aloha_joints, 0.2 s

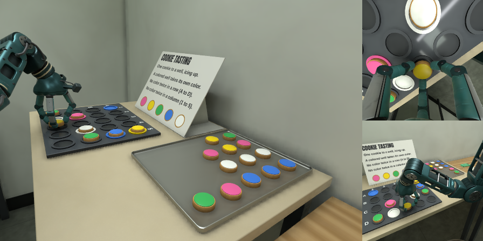R joints -56 5 117 -30 -93 -138, 321 263 36, 0 0 -100, -100 -9 0, 40, tips 0 -28 152, 24 14 152, -25 14 152. Torso joints 710. Base. Camera 140 -502 296, 67 66 -33, 72 -70 5
[-0.984, 0.091, 2.035, -0.524, -1.627, -2.417, 0.27, 0.000, -0.028, 0.152, 0.024, 0.014, 0.152, -0.025, 0.014, 0.152, 0.710, 0.000, 0.000, 0.000]

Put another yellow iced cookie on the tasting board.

[-0.984, 0.091, 2.035, -0.524, -1.628, -2.417, 0.17, 0.000, -0.020, 0.149, 0.015, 0.008, 0.148, -0.016, 0.007, 0.148, 0.710, 0.000, 0.000, 0.000]
